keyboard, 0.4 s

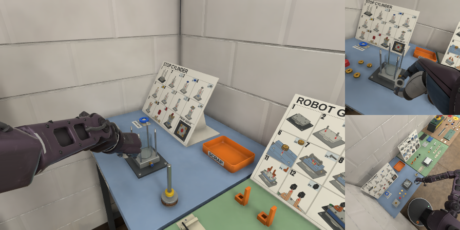R -141 363 496, -25 88 40, 84 0 55, 8, tips 13 24 105, 13 52 105, 6 38 53, -9 36 47, -18 35 43. Base. Camera 1328, 0 44 90, 100 1 0

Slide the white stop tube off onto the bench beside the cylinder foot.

> a1 f75 x8
